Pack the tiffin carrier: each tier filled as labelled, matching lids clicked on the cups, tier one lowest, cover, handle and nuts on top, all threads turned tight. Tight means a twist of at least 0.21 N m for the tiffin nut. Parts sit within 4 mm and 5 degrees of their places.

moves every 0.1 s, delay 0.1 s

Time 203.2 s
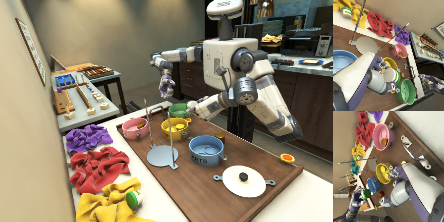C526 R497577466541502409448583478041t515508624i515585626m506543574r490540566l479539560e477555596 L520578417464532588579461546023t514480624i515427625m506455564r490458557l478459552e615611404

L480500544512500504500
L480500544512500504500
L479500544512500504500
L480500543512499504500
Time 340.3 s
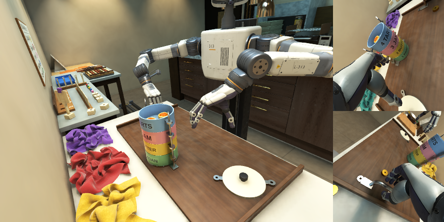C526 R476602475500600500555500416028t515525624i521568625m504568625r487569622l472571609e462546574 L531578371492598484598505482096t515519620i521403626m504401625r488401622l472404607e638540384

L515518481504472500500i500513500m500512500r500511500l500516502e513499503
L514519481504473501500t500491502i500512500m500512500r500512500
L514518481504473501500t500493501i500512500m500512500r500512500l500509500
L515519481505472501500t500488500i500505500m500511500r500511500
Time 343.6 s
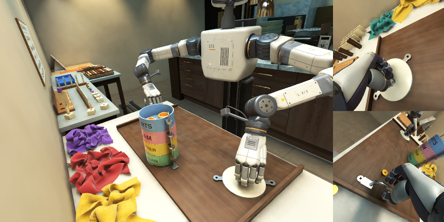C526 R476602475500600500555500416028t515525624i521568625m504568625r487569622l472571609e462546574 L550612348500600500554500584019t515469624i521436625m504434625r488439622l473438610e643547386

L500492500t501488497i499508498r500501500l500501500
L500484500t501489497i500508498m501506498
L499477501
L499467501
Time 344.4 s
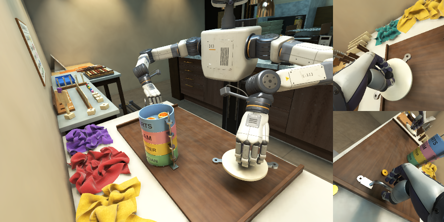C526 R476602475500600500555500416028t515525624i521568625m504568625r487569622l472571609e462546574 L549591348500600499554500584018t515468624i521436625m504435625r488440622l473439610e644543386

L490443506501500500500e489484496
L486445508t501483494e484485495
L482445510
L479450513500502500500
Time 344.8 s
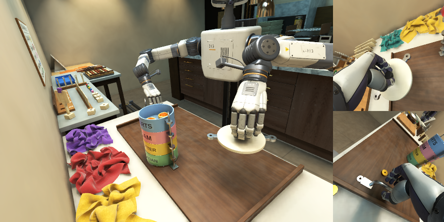C526 R476602474500600500555500416028t515525624i521568625m504568625r487569622l472571609e461546574 L545569351500600500553500584018t515468624i521436625m504435626r488440622l473439610e640536384

L475455515500506500500
L471461517500511500500
L469469518500516500500
L465475520499519500500
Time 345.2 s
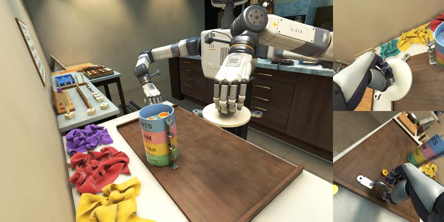C526 R476602475500600500555500416028t515525624i521568625m504568625r487569622l472571609e462546574 L534552357500600500562500579017t516468624i521436625m504435626r488440622l473439610e630531382

L460482523499520500500e468490500
L455487527500520500500e463492501
L452494529500519500500e460493503
L451498529500517500500t501484495i499511497m501508497
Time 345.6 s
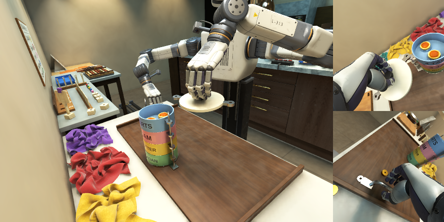C526 R476602475500600500555500416028t515525624i521568625m504568625r487569622l472571609e461546574 L518545366500600500580500560017t516468624i521436625m504435626r488440622l473439610e617527382

L450500529500517500500
L450499529500517501500
L453500528500517501500
L458503525500516501500
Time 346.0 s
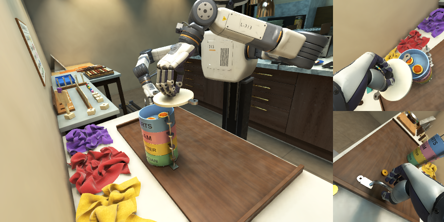C526 R476602475500600500555500416028t515525624i521568625m504568625r487569622l472571609e461547574 L499545376500600500592500539018t515468624i521436625m504435626r488440622l473439610e600526384

L465506522500514500500
L474512516499509500500e479502508
L483517510
L491516505500501501500
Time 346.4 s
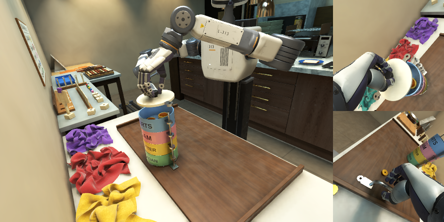C526 R476602475500600500555500416028t515525624i521568625m504568625r487569622l472571609e461546574 L485548384501600499597500524018t515468624i521436625m504435626r488440622l473439610e587527388

L497510501
L500502500
hold
hold
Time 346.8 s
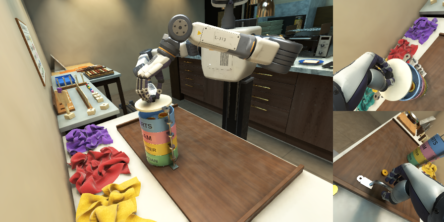C526 R476602474500600500555500416028t515525624i521568625m504568625r487569622l472571609e461546574 L484552384500600500597500523018t515468624i521436625m504435626r488440622l473439610e586529388

hold
L503502506499501502500
L505505510499502503500
L505505509
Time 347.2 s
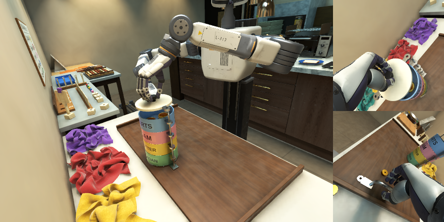C526 R476602475500600500555500416028t515525624i521568625m504568625r487569622l472571609e462546574 L484552386498600499597502523018t515468624i521436625m504435626r488440622l473439610e587529388

L502503504
L500503501
L500505500
L500507500
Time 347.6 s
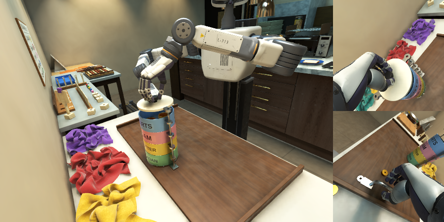C526 R476602475500600500555500416028t515525624i521568625m504568625r487569622l472571609e462546574 L485554387497600499598503522018t515468624i521436625m504435626r488440622l473439610e589531387

L500508500
hold
hold
L500500500
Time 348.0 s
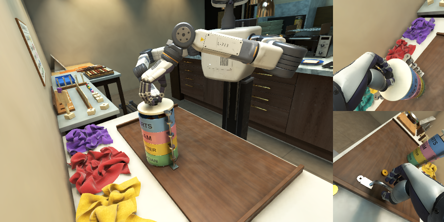C526 R476602475500600500555500416028t515525624i521568625m504568625r487569622l472571609e462546574 L485556387497600499598503522018t515468624i521436625m504435626r488440622l473439610e589532387

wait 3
L500501500
L500502500t500484495i500511496m500508496
L501503500
L501504500
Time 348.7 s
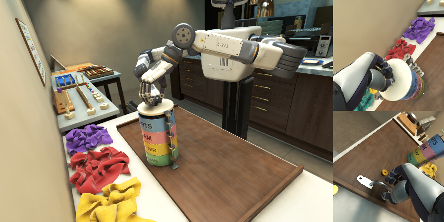C526 R476602475500600500555500416028t515525624i521568625m504568625r487569622l472571609e462546574 L485557387497600499598503522017t515468624i521437625m504435625r488440622l473439610e589533387

L500505500
L500505500
L500504500
L500504500
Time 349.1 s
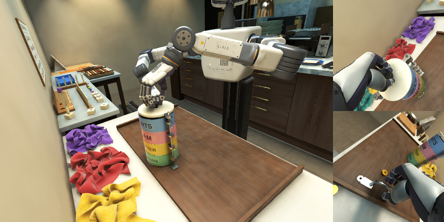C526 R476602475500600500555500416028t515525624i521568625m504568625r487569622l472571609e462546574 L485559387497600499598503522017t515469624i522438625m503435625r488440622l473439610e589534386

L500504500
L500503500
L500502500
hold
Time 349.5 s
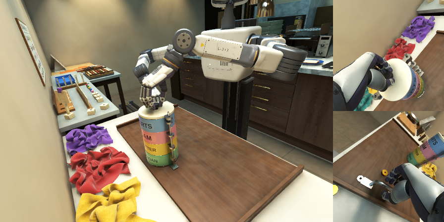C526 R476602475500600500555500416028t515525624i521568625m504568625r487569622l472571609e462546574 L485560387497600499598503522017t515469624i522438625m503435625r488440622l473439610e590535386

hold
hold
Rt500505500i500496500m500495500r500495500l500495500 Lt501492498i499504499m501504499
Lt500501500i500501500m500501500
Ri500496500r500495500l500495500 Lt500502500i500498500m500498500r500498500l500498500
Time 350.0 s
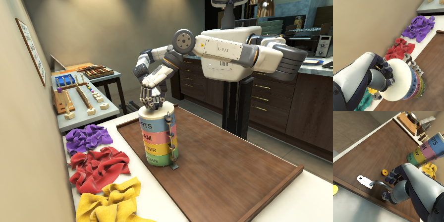C526 R476602475500600500555500416027t516526624i521567625m504568625r487568622l472570609e462546574 L485561387497600499598503522017t515469624i522438625m503435625r488440622l473439610e590535386

Rt499504500i500496500m500495500r500495500l500495500 Lt500504500i500496500m500496500r500495500l500495500
Rt499504500i500496500m500495500r500495500l500495500 Lt500509500i500491500m500492500r500488500l499487500
Ri500496500r500495500l500495500 Lt500509500i500491500m500492500r500488500l500490500
Rt500504500i500496500m500495500r500495500l501495500 Lt500506500i500495500m500497500l500492500
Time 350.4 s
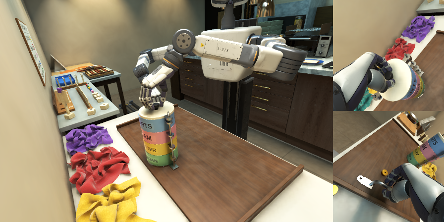C526 R476602475500600500555500416015t515531624i521562625m504561625r487561622l472563609e462546574 L485561387497600499598503522026t515473624i522433625m503431625r488435622l472433610e590535386

Rt500504500i500496500m500495500r500495500l501495500
Rt500504500i500496500m500495500r500495500l500495500
Rt500499500i500495500m500501500r500500499l500495500
Rt500505498i500499499m500498499r500499499 Lm501500500
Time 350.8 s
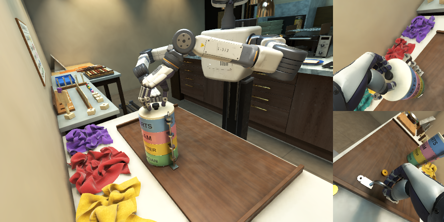C526 R476602475500600500555500416009t515533625i521558625m504557626r487556622l473557609e461546574 L485561387497600499598503522037t515479624i522428625m503428625r488427622l472426610e590535386

Rt501513496i500496498m500497498r500498499
Rt502521493i500493497m500494498r500499500
Rt502522492i499490496m500494497r501498499
R500497500t502520493i499489496r501498499 L502494499
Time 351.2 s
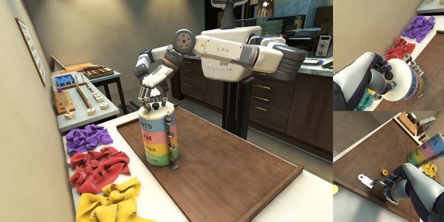C526 R476602475500600500555500416007t515535624i521558625m504557625r487556621l472554609e462546574 L485561387497600499598503522036t515479624i522428625m504428625r488427622l472426610e590535386

R500493500t501519493m501493497 L504484497
R501484500499501500500 L514479489
R502475499 L529484477e528492491
R505464494 L542492467
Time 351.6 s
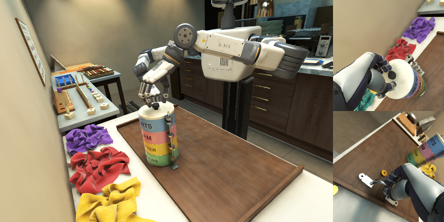C526 R476600475500600500554500416006t516536624i521558625m504556625r488555621l472554609e462546574 L487556386497600499598503522036t515479624i522428625m504428625r488427622l472426610e591533386

R510453487 L547497463
R515451481501503500500 L547501462500500500500
R517459478501509500500e493484481 L546502462
R519469476500515500500e494484480 L546501463
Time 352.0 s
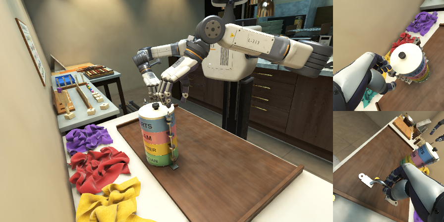C526 R480584471500600500553500415006t516536624i521558625m505556625r488555621l472554609e460541571 L504554373497600498598503522036t515479624i522428625m504428625r488427622l472426610e607533382

R522475474500520500500e494484477 L547500463
R526478469500521500500e493486470 L541500468
R529479464500521500500e494484458 L531500474
R529478460500521500500e496480450 L518501484
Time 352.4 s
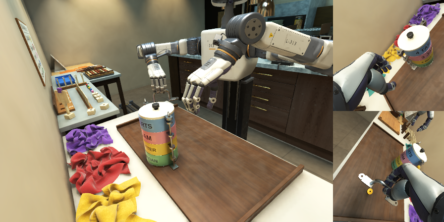C526 R488573461500600500532500405006t516536624i521558625m505556625r488555621l472554609e458535561 L522554359497600498598504522036t515479624i522428625m504428625r488427622l472426610e623535381

R528478458500522499500e499479445 L508501492
R525478458499523499500e503479444
R520478458499522500500e507478445
R514478458500522500500e511477446 L500500501
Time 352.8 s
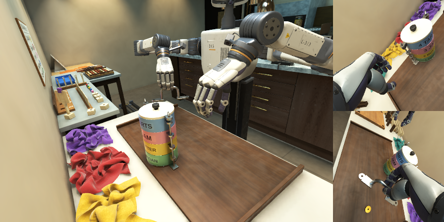C526 R500565445500600500503500400006t516536624i521558625m505556625r488555621l472554609e458527541 L527554355497600498598503522036t515479624i522428625m504428625r488427622l472426610e626535382

R507478457500522500500e514477450
R501479457500522500500
R496478457500521500500
R490478457500521500500
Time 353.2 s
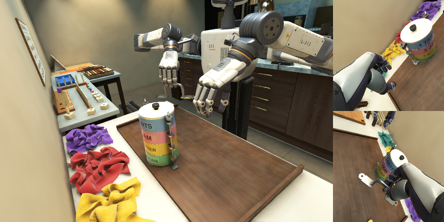C526 R504556428501600500474501403006t516536624i521558625m505556625r488555621l472554609e463518521 L527554355497600498598503522036t515479624i522428625m504428625r488427622l472426610e626535382

R484478457499521500500t500518493
R479478456499522500500
R475478456500522501500e528484463
R472478455500522501500e533483461
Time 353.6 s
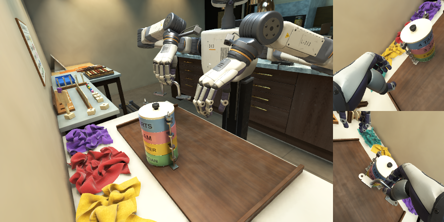C526 R499548411501600500448501415006t516536624i521558625m505556625r488555621l472554609e472512506 L527554355497600498598503522036t515479624i522428625m504428625r488427622l472426610e626535382

R471478456500521501500
R474482461499520500500
R478487468499520501500
R483497475499515501500
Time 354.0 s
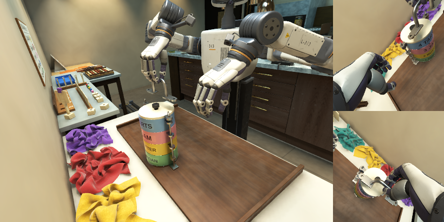C526 R489540394501600500426501433006t516536624i521558625m505556625r488555621l472554609e486507491 L527554355497600498598503522036t515479624i522428625m504428625r488427622l472426610e626535382

R487507481500508501500
R490512487
hold
hold
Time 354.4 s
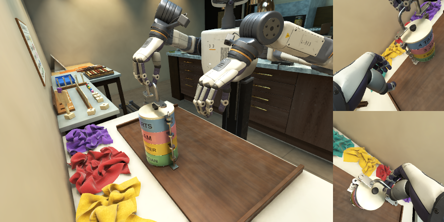C526 R483541386501600500417501444006t516536624i521558625m505556625r488555621l472554609e497509482 L527554355497600498598503522036t515479624i522428625m504428625r488427622l472426610e626535382

hold
hold
hold
hold
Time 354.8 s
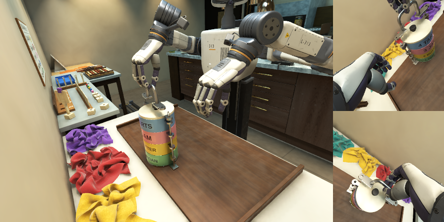C526 R483541386501600500417500444006t516536624i521558625m505556625r488555621l472554609e497510481 L527554355497600498598503522036t515479624i522428625m504428625r488427622l472426610e626535382

R505502499501494501500t499518494i500488496
R510504498502490503500
R510505498502491503500
R505503498501496501500
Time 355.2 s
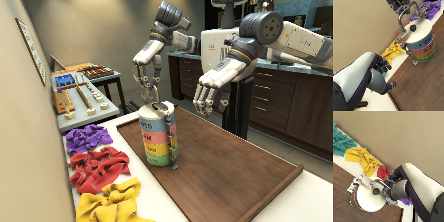C526 R485542385499600501421500439006t515536624i522557625m505556625r488555621l472554609e496510482 L527554355497600498598503522036t515479624i522428625m504428625r488427622l472426610e626535382

R501503499
R500504500
R500507501
R500508501
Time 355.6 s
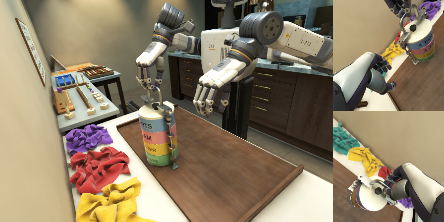C526 R486544385498600502423500436006t515535625i522557625m505556625r488555621l472554609e496511482 L527554355497600498598503522036t515479624i522428625m504428625r488427622l472426610e626535382

R500506500
Rm500494498r500498499l500498500
Rt503513494l500499500
hold
